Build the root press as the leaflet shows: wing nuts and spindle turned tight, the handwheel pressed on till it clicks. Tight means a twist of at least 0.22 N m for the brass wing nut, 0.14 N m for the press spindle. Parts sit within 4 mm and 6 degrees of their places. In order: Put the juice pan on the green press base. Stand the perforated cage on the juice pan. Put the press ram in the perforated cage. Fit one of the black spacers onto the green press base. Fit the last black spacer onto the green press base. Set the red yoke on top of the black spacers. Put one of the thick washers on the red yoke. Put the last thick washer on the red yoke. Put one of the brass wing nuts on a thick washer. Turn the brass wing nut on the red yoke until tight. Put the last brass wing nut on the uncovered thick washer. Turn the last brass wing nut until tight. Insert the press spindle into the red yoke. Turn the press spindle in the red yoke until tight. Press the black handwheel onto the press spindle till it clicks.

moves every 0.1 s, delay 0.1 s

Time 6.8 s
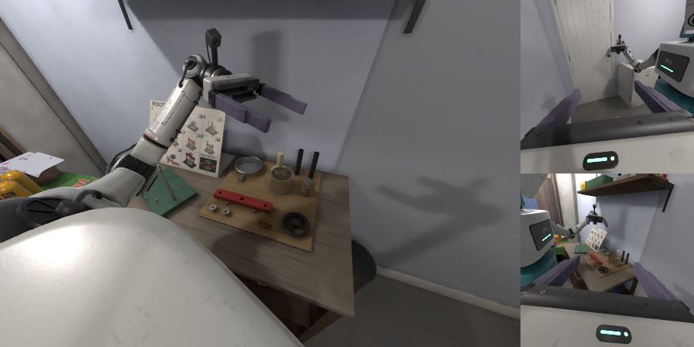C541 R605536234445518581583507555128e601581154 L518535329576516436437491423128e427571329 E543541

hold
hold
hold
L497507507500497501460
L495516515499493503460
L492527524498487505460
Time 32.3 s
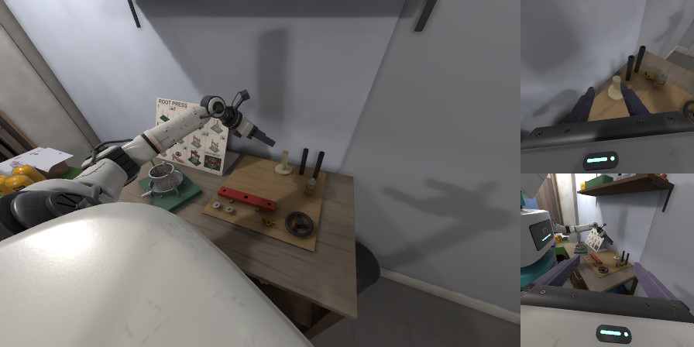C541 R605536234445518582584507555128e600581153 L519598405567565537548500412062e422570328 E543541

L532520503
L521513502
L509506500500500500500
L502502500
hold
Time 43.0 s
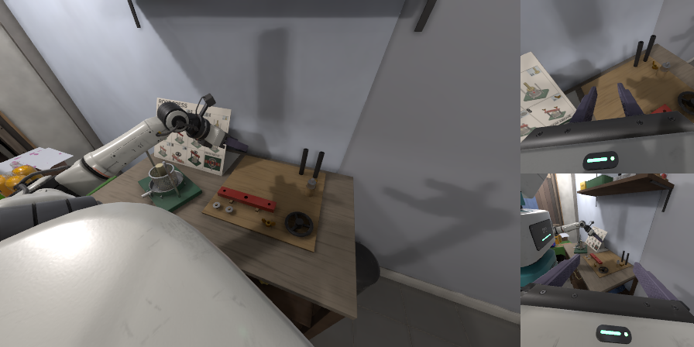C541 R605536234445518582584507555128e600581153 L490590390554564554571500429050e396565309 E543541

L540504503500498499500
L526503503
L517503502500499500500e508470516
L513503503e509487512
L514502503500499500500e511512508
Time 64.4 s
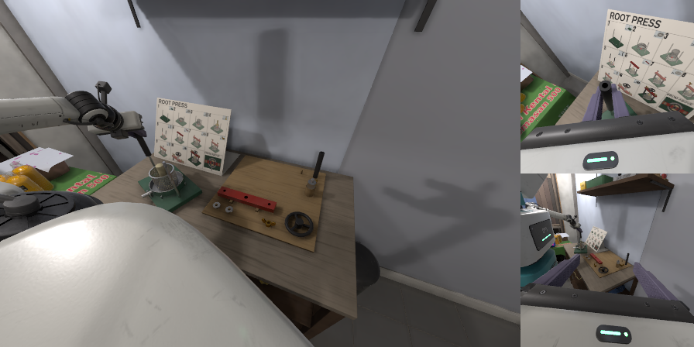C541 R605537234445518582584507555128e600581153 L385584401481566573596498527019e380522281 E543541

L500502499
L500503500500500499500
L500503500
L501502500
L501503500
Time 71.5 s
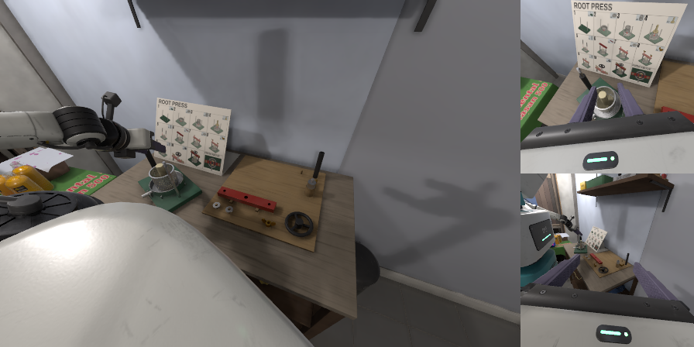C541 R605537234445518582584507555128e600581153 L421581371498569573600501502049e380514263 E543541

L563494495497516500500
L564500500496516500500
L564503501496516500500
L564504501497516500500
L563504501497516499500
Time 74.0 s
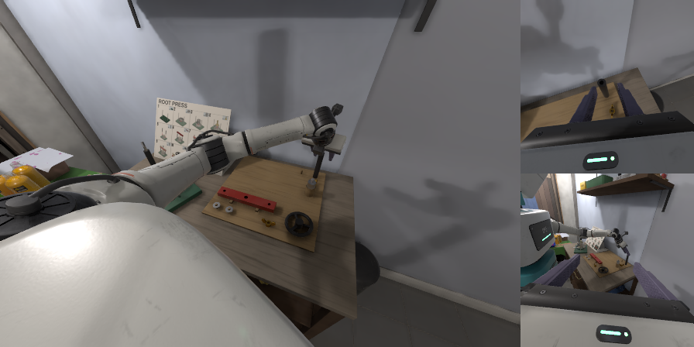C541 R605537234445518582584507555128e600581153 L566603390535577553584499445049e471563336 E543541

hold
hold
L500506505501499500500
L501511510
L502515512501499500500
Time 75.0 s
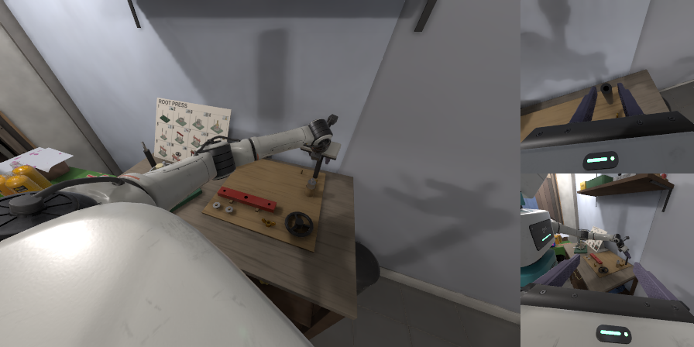C541 R605537234445518582584507555128e600581153 L568615399534577555585500448049e475566334 E543541

L501507502
L500502500
hold
L500500500500500500460
L500500500500500500460
L500500500500500500460
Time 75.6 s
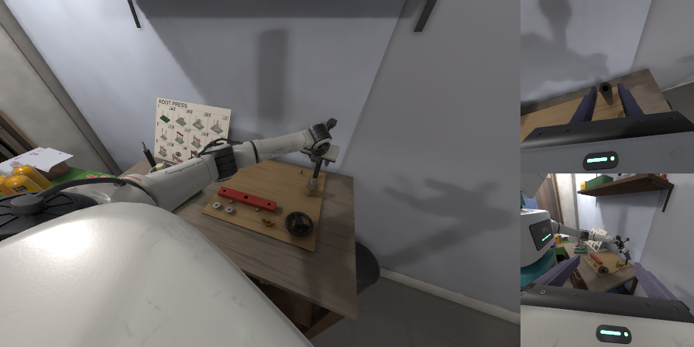C541 R605537234445518582584507555128e600581153 L568617399534577555585500448049e476567333 E543541

hold
L500500500500500500468
hold
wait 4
L500489500
L499477500
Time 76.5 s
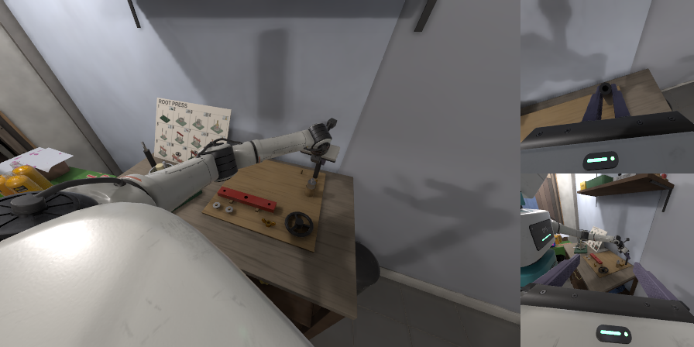C541 R605537234445518582584507555128e600581153 L568616399534577555585500448020e476566334 E543541

L492464499500499500500
L481458497500497500500
L464463494500494500500
L450472491500492500500
L444478489499490500500
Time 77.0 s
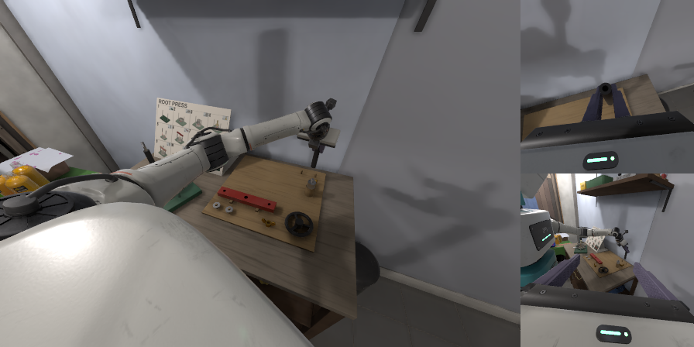C541 R605537234445518582583507555128e600581153 L556597397531576557588500453020e462561338 E543541

L442480489499489501500
L441482489499488501500
L440482489499487501500
L440482488499486501500
L440483488499485500500
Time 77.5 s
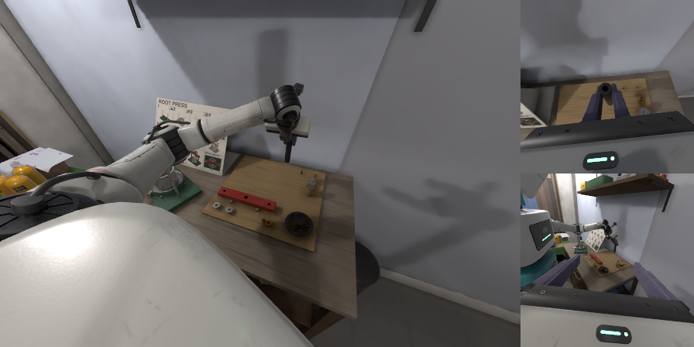C541 R605537234445518582583507555128e600581153 L524586391518576562596500473020e439557338 E543541

L440483489499485500500
L439483489499485501500
L439483488499484501500
L439483487499484501500
L439484487499485500500
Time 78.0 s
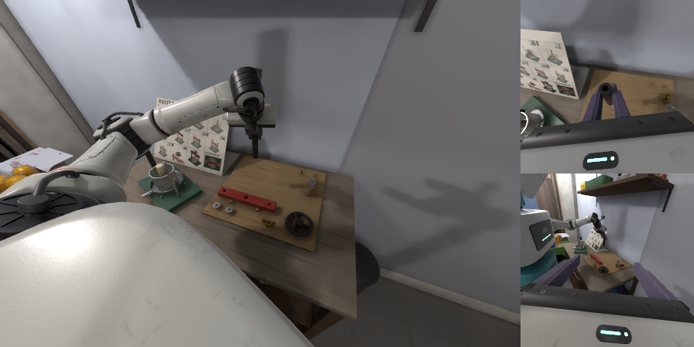C541 R605537234445518582583507555128e600581153 L488575384498577564600500504020e419549333 E543541

L439484487499485500500
L439484487499486500500
L440485487499487501500
L440486487499487501500
L440486487500488500500e464472456
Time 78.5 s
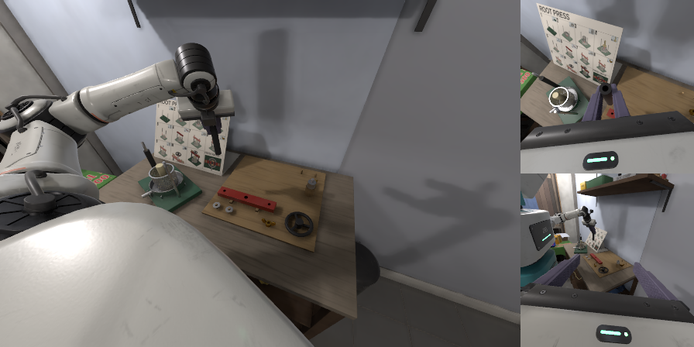C541 R605537234445518582583507555128e600581153 L458567377483577562596500527020e397533316 E543541

L440488487500490500500
L441490487499491500500
L444493488499494500500
L450498489500496500500
L468508492
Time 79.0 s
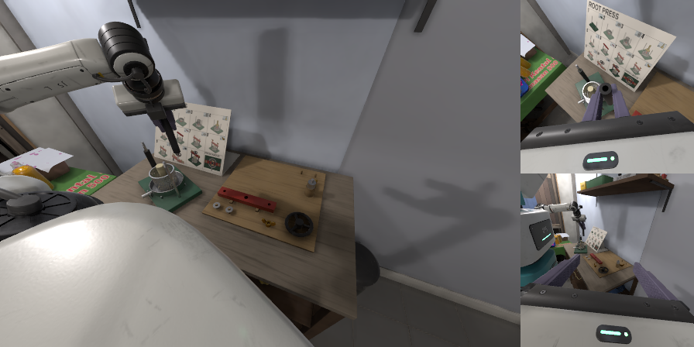C541 R605537234445518582583507555128e600581153 L425562371474577558591499542020e381522287 E543541

L486516496
L496512500
hold
hold
hold
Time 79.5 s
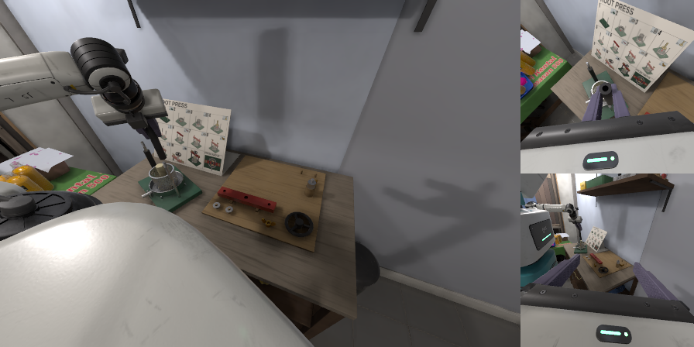C541 R605537234445518582584507555128e600581153 L419567369473577558590500543020e380522282 E543541

L500500500
L500501498
L501501495500500501500
L501501495
L501502495
L501503496
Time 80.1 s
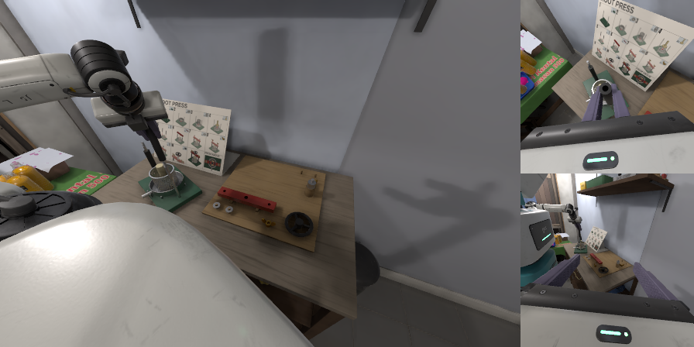C541 R605537234445518582584507555128e600581153 L419568367473577558590500543020e380522281 E543541

L501504498
L500505499
L500505500
L500505500501500500500
L500505500
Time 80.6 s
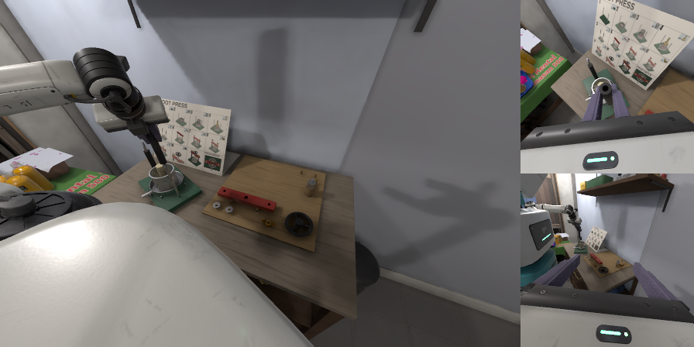C541 R605537234445518582584507555128e600581153 L420570367473577558590500543020e380522280 E543541

L500505500e500504501
L500505500
L500505500
L500505499
L500505500
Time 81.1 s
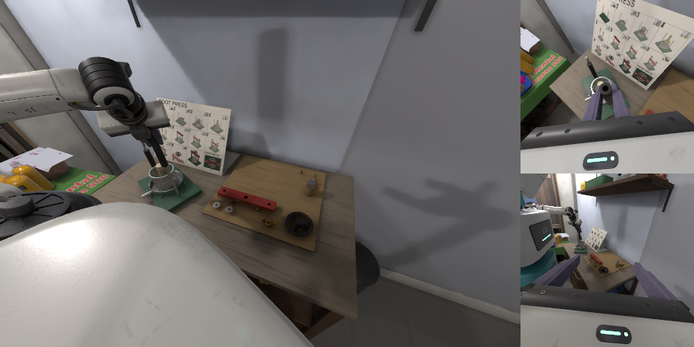C541 R605536234445518582584507555128e600581153 L420573367472577558590500543020e380522280 E543541

L500505500
L500505500
L500505500
hold
L500500500
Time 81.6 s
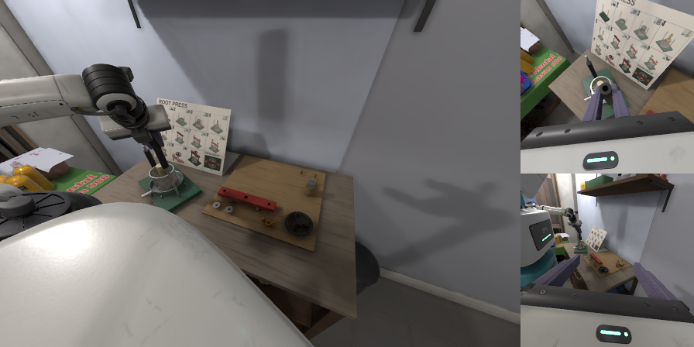C541 R605537234445518582584507555128e600581153 L420574367472576559590500543020e380522280 E543541

hold
hold
L500500500
hold
hold
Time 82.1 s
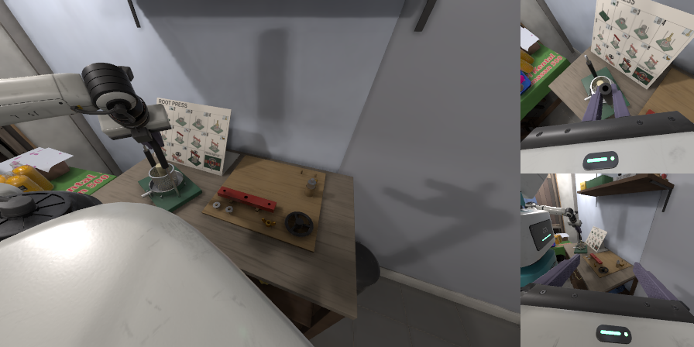C541 R605536234445518582584507555128e600581153 L420574367473577558590500543020e380522280 E543541

L500500501
hold
L499500501
L498500500
L498500499
L498500498
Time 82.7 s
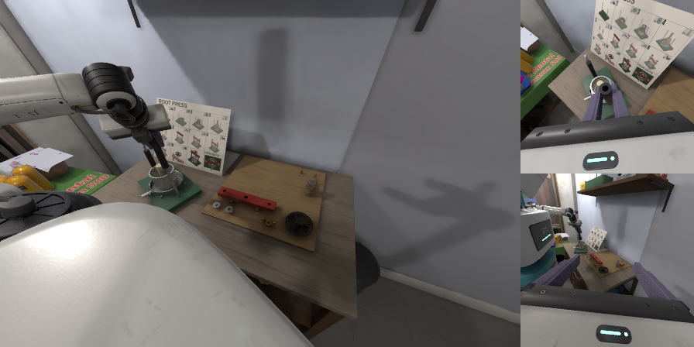C541 R605536234445518582584507555128e600581153 L419574367473577558590499543020e379522280 E543541

L500500498
hold
L501500499
L502500500
L502500501
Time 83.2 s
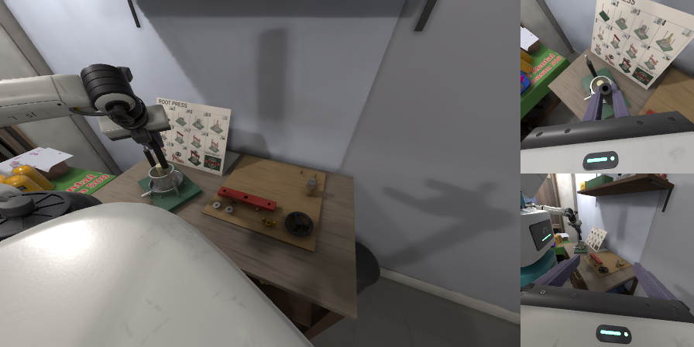C541 R605536234445518582584507555128e600581153 L420574366472576558590500543020e380522280 E543541

L501500502
L499500502
hold
L499501500
L499501499
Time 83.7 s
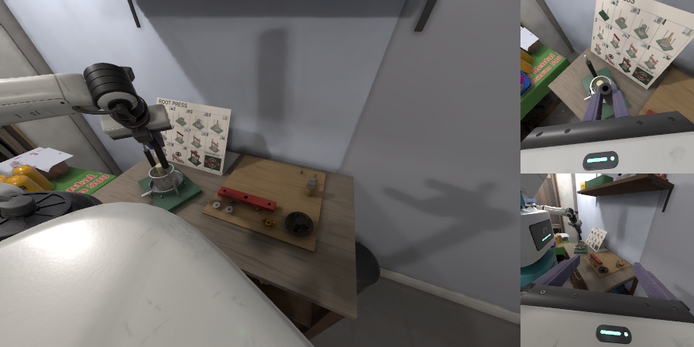C541 R605536234445518582584507555128e600581153 L420575367473577558590500543020e380522281 E543541

L500501499
hold
hold
L500509500
L500518500
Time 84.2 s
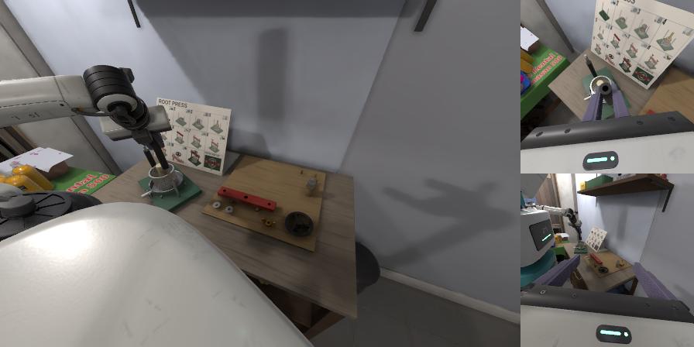C541 R605536234445518582584507555128e600581153 L420576367473577558590500543020e380522280 E543541

L500525500
L500529500
L500531499
L499532499
L500531500
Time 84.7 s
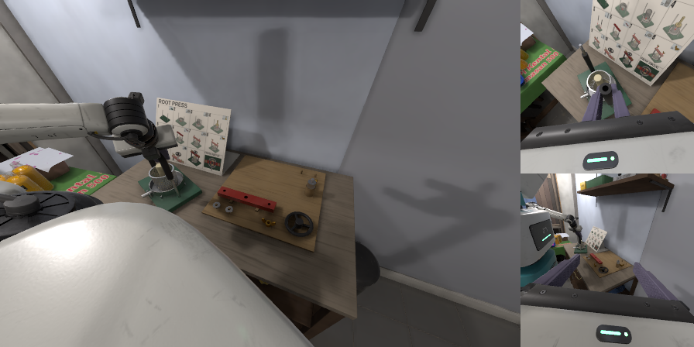C541 R605536234445518582584507555128e600581153 L420591367472576558590500543020e380522283 E543541

L500531500
L500531500
L500529499
L499523499
L499516500
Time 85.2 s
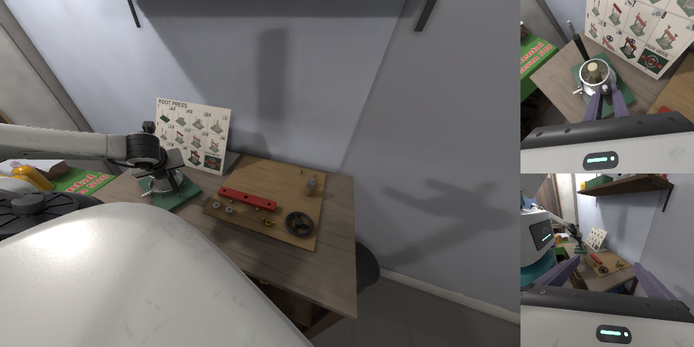C541 R605536234445518582584507555128e600581153 L420607366473576558590500543020e382524289 E543541

L500512500
L500511500
L500507499
hold
hold
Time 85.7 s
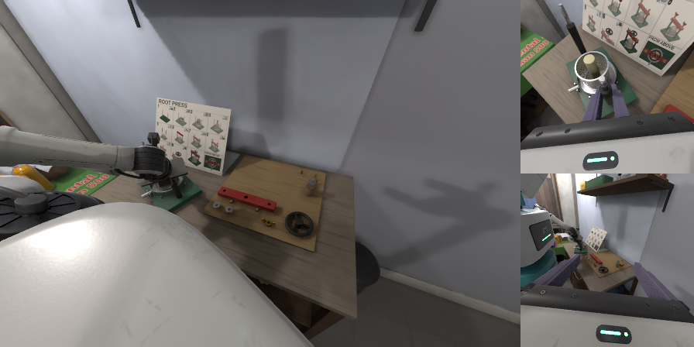C541 R605536234445518582584507555128e600581153 L420613367473576558590500543020e383525292 E543541

hold
L500500500499500500512
hold
hold
hold
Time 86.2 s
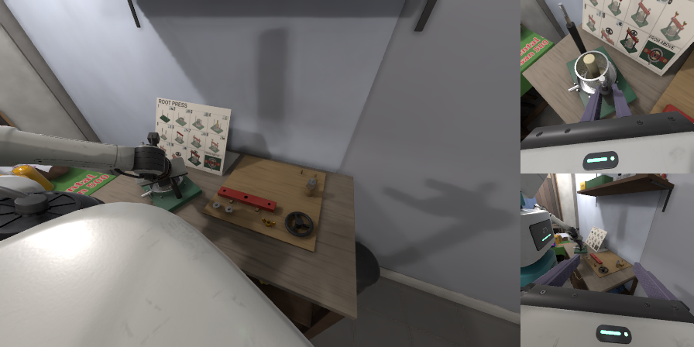C541 R605536234445518582584507555128e600581153 L420613366473577558590500543032e383525292 E543541

hold
hold
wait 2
L500490500
L500478500e496499488
L500465500
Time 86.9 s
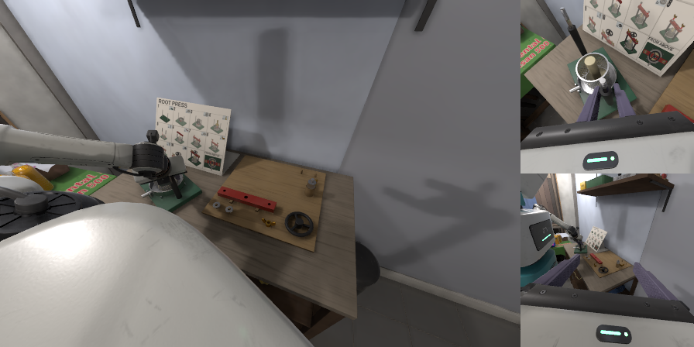C541 R605537234445518582584507555128e600581153 L420606366473577558590500543032e382524289 E543541

L500455500
L501448500
L503445501500499500500
L516450502498497498500
L532460503496494496532
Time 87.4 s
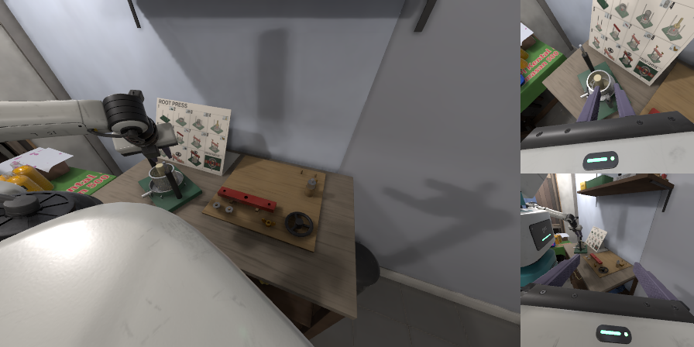C541 R605537234445518582584507555128e600581153 L423581367473578556590499544032e381522285 E543541

L547476504493489493500
L554492505493486490500
L549506507502486489500
L540515508513487489500
L537522507519488487500
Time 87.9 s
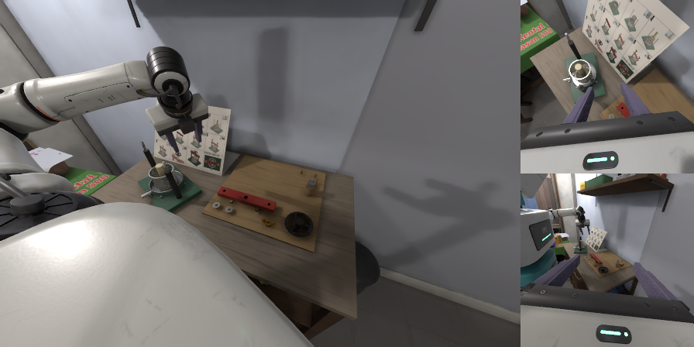C541 R605537234445518582584507555128e600581153 L448577369476582551576483563064e393532312 E543541

L539527505518489483500
L540534500507490479500
L539540494494491477500
L535540490484492480500
L531537488478493485500
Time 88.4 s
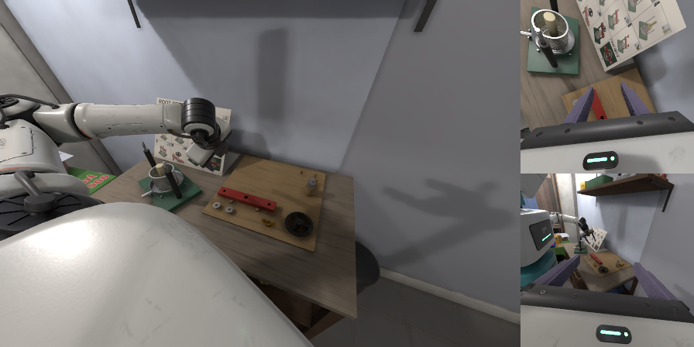C541 R605537234445518582584507555128e600581153 L469596368494586551550459576064e399537319 E543541

L529535487474493489500
L527534486473493493500
L527534486475495497500
L528533487479497500500
L523527490487498501500e527516515
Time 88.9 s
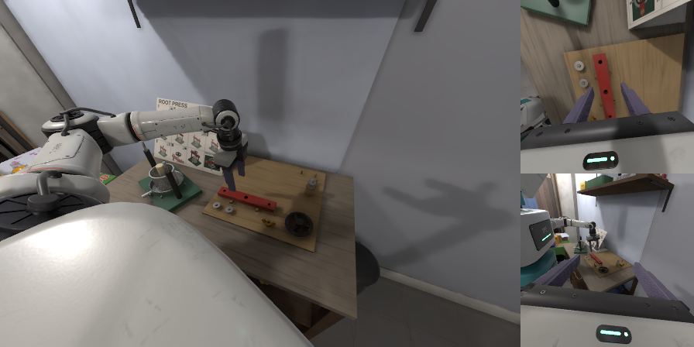C541 R605537234445518582584507555128e600581153 L484616360500600505537495593064e414549330 E543541

L515519494494499501500
L507509497499500500500
hold
L500500500
hold
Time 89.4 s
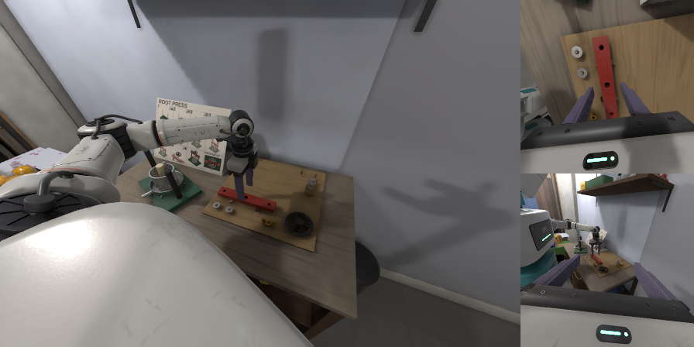C541 R605537234445518582584507555128e600581153 L488621359500600500537500593064e418551332 E543541

L500501501
L500507501
L500515500
L500519500
L501521500
L501519500
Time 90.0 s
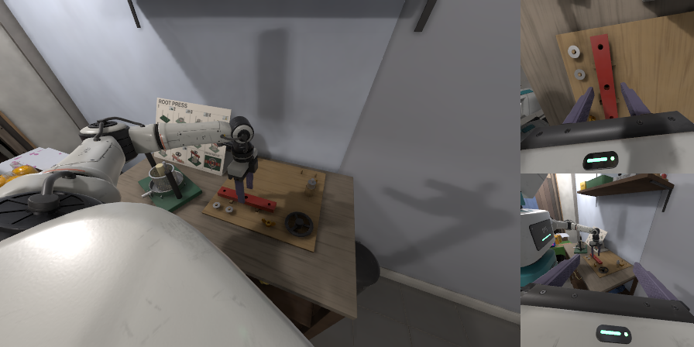C541 R605537234445518582584507555128e600581153 L488628359500600500537500593064e419553332 E543541

L500516500
L500509500500500499500
hold
hold
L500500500500500500460
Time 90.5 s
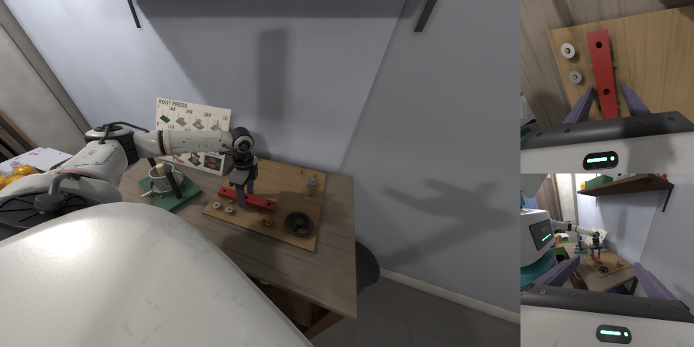C541 R605537234445518582584507555128e600581153 L489633359500600500537500593064e419554332 E543541

L500500500500500500460
L500500500500500500460
hold
L500500500500500500460
L500500501500500500463
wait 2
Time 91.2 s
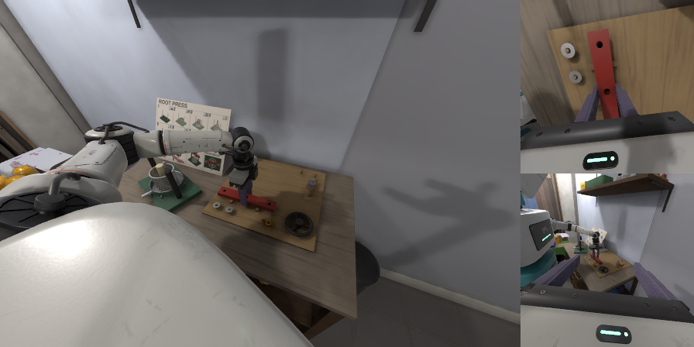C541 R605537234445518582584507555128e600581153 L489633359500600500537500593038e419554332 E543541

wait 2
L500490500
L498479501
L488469506
L476465512
L465464516
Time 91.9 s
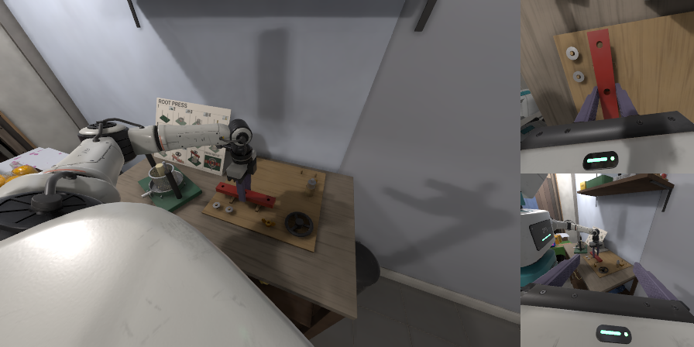C541 R605537234445518582583507555128e600581153 L485624361500600500537500593038e414550330 E543541

L458465518
L456464517500501500500
L456463515500503501500
L455463513501506501500
L453466512500508500500
